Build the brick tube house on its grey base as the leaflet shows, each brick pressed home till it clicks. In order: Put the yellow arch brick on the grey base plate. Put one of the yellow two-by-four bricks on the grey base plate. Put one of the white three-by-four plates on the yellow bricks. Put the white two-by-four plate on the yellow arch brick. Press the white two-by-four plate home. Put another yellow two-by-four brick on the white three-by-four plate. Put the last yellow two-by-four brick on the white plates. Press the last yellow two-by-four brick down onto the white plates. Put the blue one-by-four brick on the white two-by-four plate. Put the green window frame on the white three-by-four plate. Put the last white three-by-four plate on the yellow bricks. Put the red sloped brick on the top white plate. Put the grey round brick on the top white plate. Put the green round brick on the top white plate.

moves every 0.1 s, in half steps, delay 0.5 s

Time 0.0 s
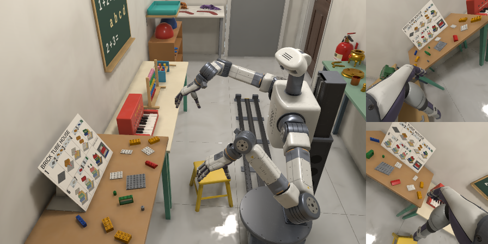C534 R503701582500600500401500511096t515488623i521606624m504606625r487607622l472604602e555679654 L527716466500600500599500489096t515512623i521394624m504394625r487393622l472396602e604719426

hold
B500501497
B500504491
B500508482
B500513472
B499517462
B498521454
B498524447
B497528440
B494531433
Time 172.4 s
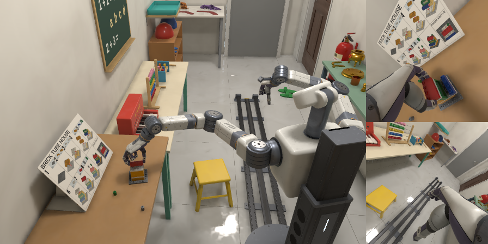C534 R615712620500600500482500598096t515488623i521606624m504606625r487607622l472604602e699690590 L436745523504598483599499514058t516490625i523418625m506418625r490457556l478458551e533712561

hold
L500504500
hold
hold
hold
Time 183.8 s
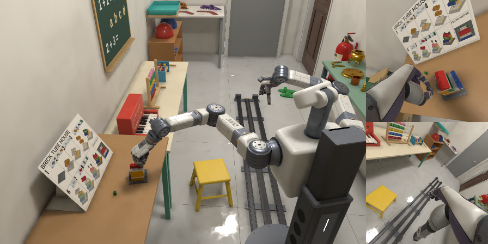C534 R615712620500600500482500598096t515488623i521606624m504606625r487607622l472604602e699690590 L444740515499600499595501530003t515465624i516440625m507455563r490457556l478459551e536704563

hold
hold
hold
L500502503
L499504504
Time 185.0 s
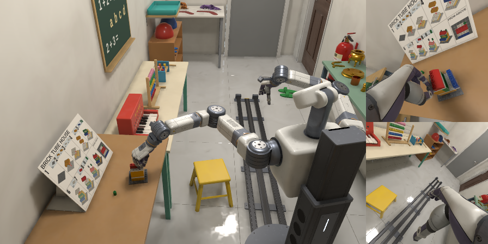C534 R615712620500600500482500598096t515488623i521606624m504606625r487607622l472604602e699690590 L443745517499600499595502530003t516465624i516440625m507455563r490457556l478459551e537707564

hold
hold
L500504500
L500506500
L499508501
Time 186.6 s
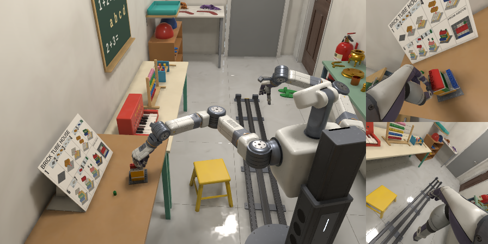C534 R615712620500600500482500598096t515488623i521606624m504606625r487607622l472604602e699690590 L443746517498600499595502530003t516465624i516440625m507455563r490457556l478459551e538708564

L500490500
hold
hold
hold
hold
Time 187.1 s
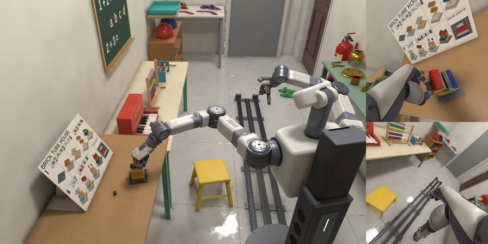C534 R615712620500600500482500598096t515488623i521606624m504606625r487607622l472604602e699690590 L443745517498600499595502530003t516465624i516440625m507455563r490457556l478459551e538707564

hold
L501500499497500497500
L501500499494500497500
L500502500
L500504503
L500506503
L499506501
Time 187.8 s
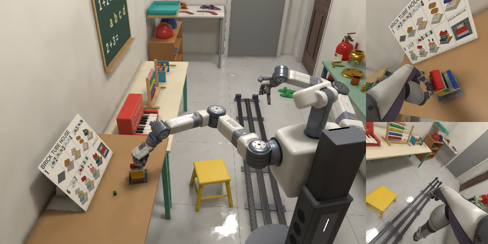C534 R615712620500600500482500598096t515488623i521606624m504606625r487607622l472604602e699690590 L443744517498600498595502530003t516465624i516440625m507455563r490457556l478459551e538707564

L497506500
hold
L500502500
hold
hold
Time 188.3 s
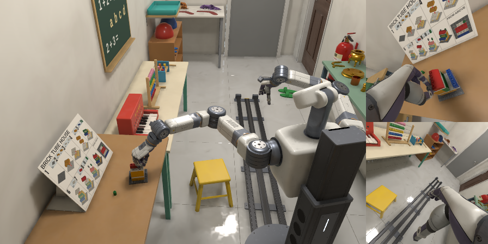C534 R615712620500600500482500598096t515488623i521606624m504606625r487607622l472604602e699690590 L443745517500600496595502530003t516465624i516440625m507455563r490457556l478459551e538708564

hold
hold
L500502500
L500504500
L500506500
L500506500
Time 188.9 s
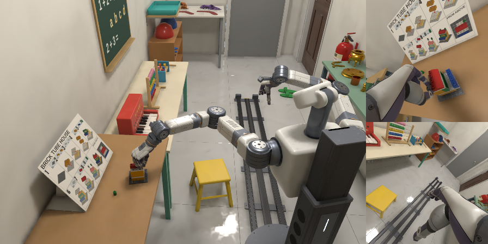C534 R615712620500600500482500598096t515488623i521606624m504606625r487607622l472604602e699690590 L443746517499600496595502530003t516465624i516440625m507455563r490457556l478459551e538708564

L500506500t502488496
hold
hold
hold
hold
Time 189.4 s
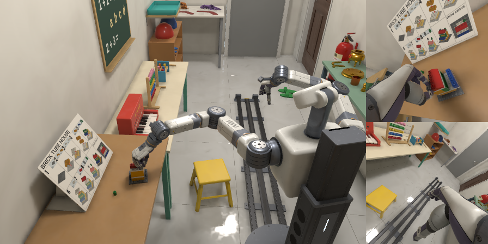C534 R615712620500600500482500598096t515488623i521606624m504606625r487607622l472604602e699690590 L443746517499600496595502530003t516465624i516440625m507455563r490457556l478459551e538708564

L499498501
L499492501
L500490500
L501490499
hold
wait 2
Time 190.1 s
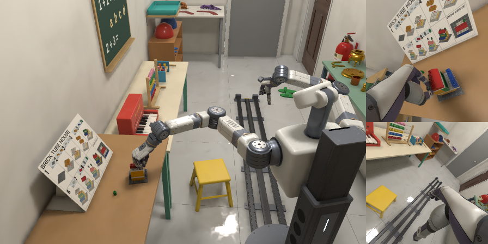C534 R615712620500600500482500598096t515488623i521606624m504606625r487607622l472604602e699690590 L443746517499600496595502530003t516465624i516440625m507455563r490457556l478459551e538708564

hold
hold
hold
L500500500
L500504500
L500508500
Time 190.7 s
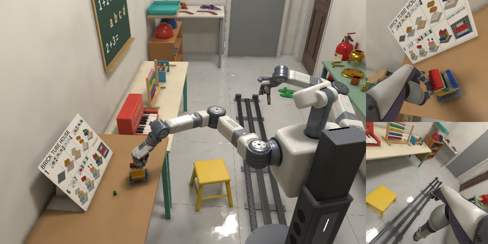C534 R615712620500600500482500598096t515488623i521606624m504606625r487607622l472604602e699690590 L443744517500600496595502530003t516465624i516440625m507455563r490457556l478459551e538708564

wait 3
L500502500
L500504500
L500506500
L500506500
hold
hold
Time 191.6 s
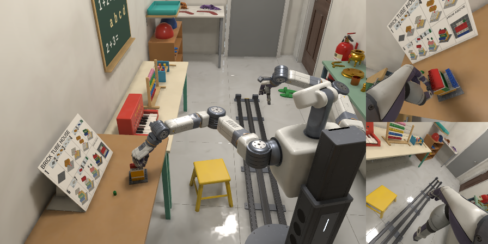C534 R615712620500600500482500598096t515488623i521606624m504606625r487607622l472604602e699690590 L443746517500600496595502530003t516465624i516440625m507455563r490457556l478459551e538708564

hold
hold
hold
L499510501
L499512501
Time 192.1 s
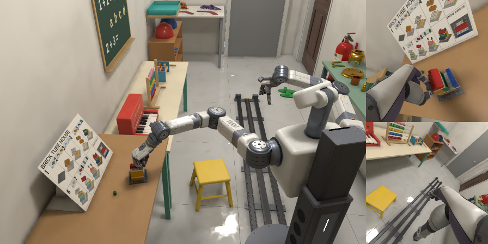C534 R615712620500600500482500598096t515488623i521606624m504606625r487607622l472604602e699690590 L443746517499600496595502530003t516465624i516440625m507455563r490457556l478459551e538709564

hold
L501508501
hold
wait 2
L500504500t500494499i500506499
L500502500t500501500i500501500
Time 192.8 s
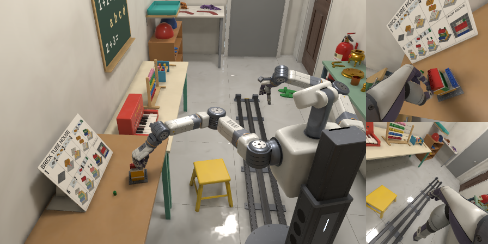C534 R615712620500600500482500598096t515488623i521606624m504606625r487607622l472604602e699690590 L443747517499600496595502530003t516465624i516440625m507455563r490457556l478459551e538709564

L500502500t500502500i500498500
L500502500t500503500i500497500
L500500500
L500496500
L500484500t500503500m500500502r500501502l500501502
L497470500t500506500i500497500m500503504r500503503l500501504
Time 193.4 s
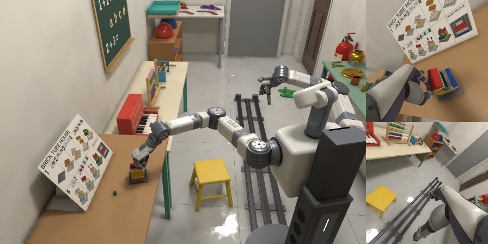C534 R615712620500600500482500598096t515488623i521606624m504606625r487607622l472604602e699690590 L443747517499600496595502530004t516466624i516438625m507455563r490457556l478459551e538709564

L487454490t499505500m500501507r500501505l500501503
L474452478501498499500i499497500m500500504r500501503l501501505
L451480461501494499500m500500502r500500502e449476470
L433516446503492500500t500501500i500499500m500500502r500500502l501501504
L424538440503492500500r500500502l500500502
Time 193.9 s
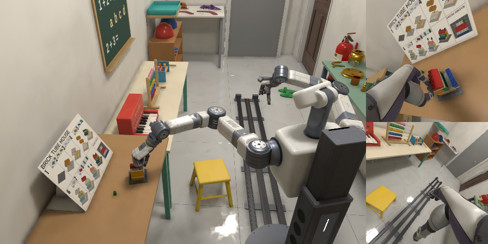C534 R615712620500600500482500598096t515488623i521606624m504606625r487607622l472604602e699690590 L443745517500600496595502530009t516470624i516436625m507456564r490458557l478459552e538709564

L423544439503494500500m500500502r500500502
L424544440503494503500m500500502r500500502
L428544442503492503500m500500502r500500502
L441548451m500500502r500500502
L454548464501496501500
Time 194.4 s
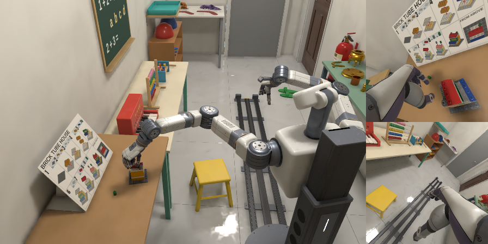C534 R615712620500600500482500598096t515488623i521606624m504606625r487607622l472604602e699690590 L432740508500600497594501534015t515474624i515432625m507457570r490459562l479461559e527703558

L474542481m499499502
L490532493
L499522499
L500514500
hold
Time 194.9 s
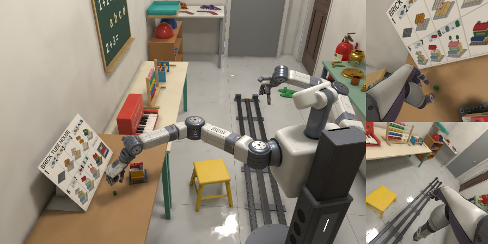C534 R615712620500600500482500598096t515488623i521606624m504606625r487607622l472604602e699690590 L414753494501600499592500539015t515474624i515431625m507457573r490459565l478461559e510708542

hold
hold
hold
hold
L501512501e501500501
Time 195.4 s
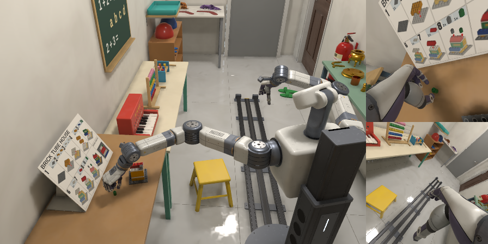C534 R615712620500600500482500598096t515488623i521606624m504606625r487607622l472604602e699690590 L412759492500600500592500540016t515474624i515431625m506456574r490459566l478461559e507712538

L503526503e503504503
L500532503
L499528501
L500518500
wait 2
Lt500496500i500504500
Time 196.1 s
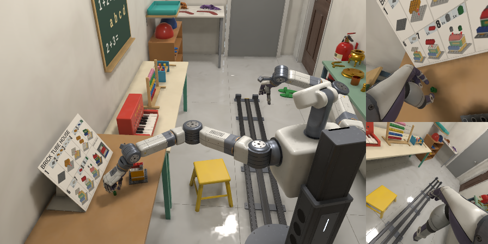C534 R615712620500600500482500598096t515488623i521606624m504606625r487607622l472604602e699690590 L412762493500600500592500540016t515474624i515431625m506456574r490459566l478461559e508713539

hold
Lt500496500i500504500
Lt500496500i500505500
hold
Lt500497500i500505500
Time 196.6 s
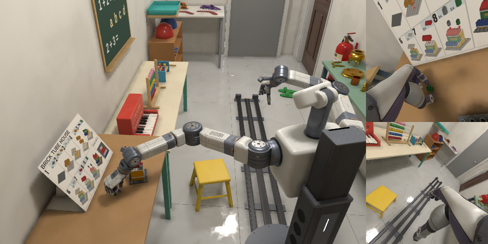C534 R615712620500600500482500598096t515488623i521606624m504606625r487607622l472604602e699690590 L412765493500600500592500540016t515474624i515431625m506456574r490459566l478461559e508715538

Lt499497500i500505500
Lt500499500i500501500
Lt500496499i500505498m500500499
Lt501491497i501509496m500500497r500500498l501500498
Lt501488496i502512496r500500497
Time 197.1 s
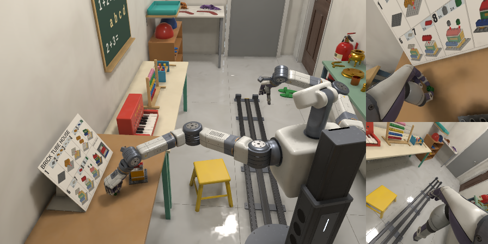C534 R615712620500600500482500598096t515488623i521606624m504606625r487607622l472604602e699690590 L412765493500600500592500540006t515468624i516438626m506456575r490459566l478461559e508715538

L500490500t501488496m500500497r500500497l501500497
L500478500m500500497r500500497
L500472500m500500497r500500497l501500498
L500476500i502512496m500500497r500500497l500500498
L500486500
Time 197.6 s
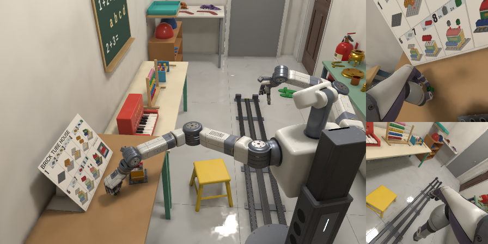C534 R615712620500600500482500598096t515488623i521606624m504606625r487607622l472604602e699690590 L412765493500600500592500540004t515467624i516441625m506456573r490459564l479461558e508715538

Lm500500497r500499497l500500498
hold
Lm500500497r500499498l500499498
L501498501
L509488508500504500500m500500497r499499499l500499499
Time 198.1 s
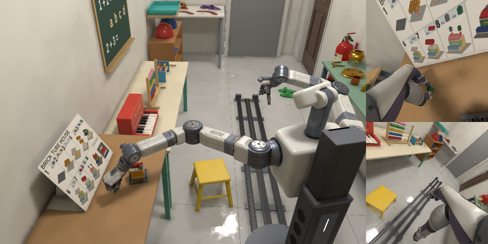C534 R615712620500600500482500598096t515488623i521606624m504606625r487607622l472604602e699690590 L412760493500600500592500540003t515467624i516441625m506456569r490459560l479460555e508713539

L519476521500508500500
L534458536500516500500
L547442552500522500500r500499499l500499499
L555432559500526500500
L559430560499528501500e549452547
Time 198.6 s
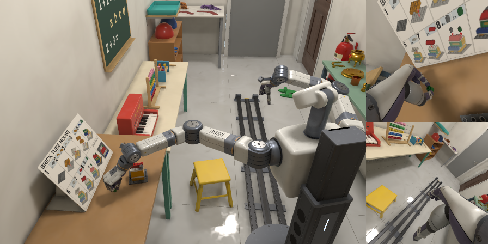C534 R615712620500600500482500598096t515488623i521606624m504606625r487607622l472604602e699690590 L412760493500600500592500539003t515467624i516441625m506455565r490458557l478459552e508712539

L556442560499528501500
L549460556500524500500
L530496538500514500500
L512522517501506499500
L501528504
